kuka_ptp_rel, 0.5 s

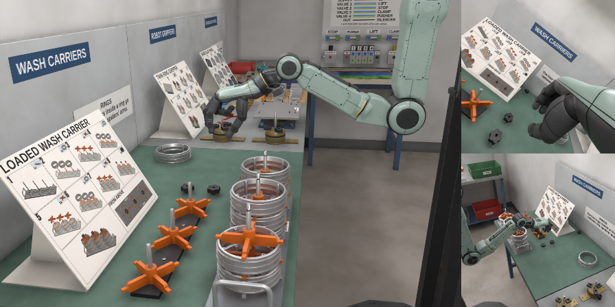R joints -2 -5 124 2 -63 -1, 590 44 187, 32 3 -95, 94 6 32, 32, tips 19 31 149, 31 81 150, 8 82 150, -14 48 79. Torso joints 777. Base. Camera 369 1184 543, 16 -92 -35, -99 -16 -2

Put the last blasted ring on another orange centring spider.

PTP_REL {A1 15.63, A2 8.95, A3 -16.07, A4 18.76, A5 4.00, A6 -21.37}
GRIP(32.3)
